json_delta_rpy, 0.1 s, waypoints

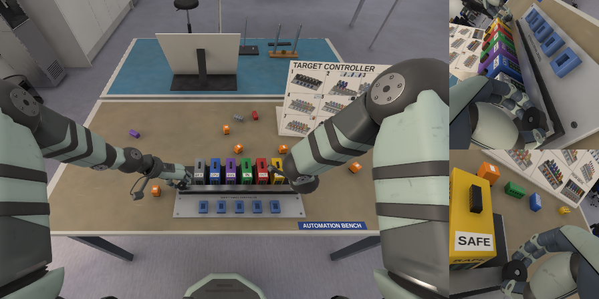R 449 -243 874, 1 6 -100, 70 -71 -4, 22, tips 12 21 104, 20 55 105, 6 57 105, -8 36 47. L 449 149 873, 1 -6 -100, -24 97 -6, 22, tips 13 -23 104, 20 -59 105, 4 -57 106, -8 -35 47. Base. Head 0 53. Camera 133 1 1492, 60 0 -80, 0 -100 0

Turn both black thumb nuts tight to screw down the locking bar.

{"right": {"position": {"x": -2.8, "y": 1.0, "z": -0.3}, "rotation": {"roll": -0.5, "pitch": 2.0, "yaw": -28.0}, "grip": 0.10, "thumb": {"thumb_x": 2.0, "thumb_y": 20.7, "thumb_z": -6.5}, "index": {"index_x": -1.8, "index_y": -9.9, "index_z": -2.8}, "middle": {"middle_x": -0.8, "middle_y": -14.1, "middle_z": -5.6}, "ring": {"ring_x": 0.0, "ring_y": -0.5, "ring_z": 0.5}}, "left": {"position": {"x": -2.0, "y": -0.7, "z": 1.1}, "rotation": {"roll": 0.0, "pitch": -1.5, "yaw": -28.2}, "grip": 0.11, "thumb": {"thumb_x": 2.3, "thumb_y": -18.0, "thumb_z": -6.1}, "index": {"index_x": -1.0, "index_y": 9.6, "index_z": -1.9}, "middle": {"middle_x": 0.4, "middle_y": 10.8, "middle_z": -4.4}, "ring": {"ring_x": 0.0, "ring_y": 0.5, "ring_z": 0.4}}, "base": {"forward": 0.1, "left": 0.4, "turn_left": 0.0}}
